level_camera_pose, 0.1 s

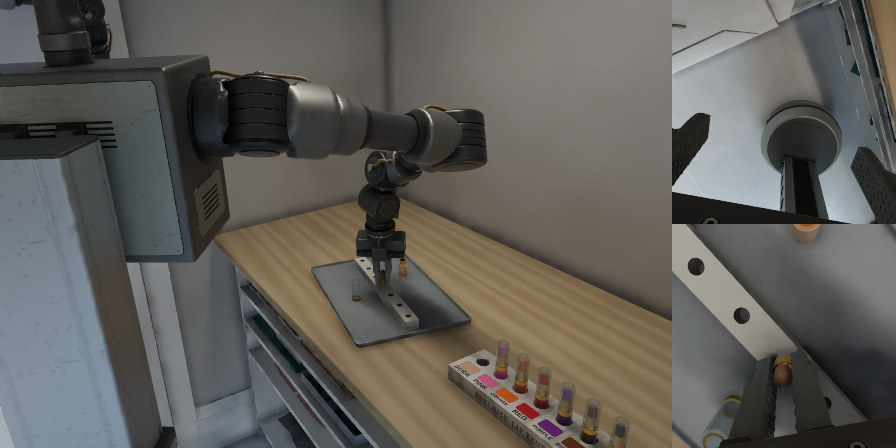R 80 626 1189, 4 98 17, 98 0 -21, 14. L -578 240 1362, 0 100 0, 99 0 -11, 110. Camera 675, -2 38 93, 100 5 0
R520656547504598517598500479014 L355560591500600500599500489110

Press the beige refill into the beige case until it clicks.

R520652547504598517598500479000
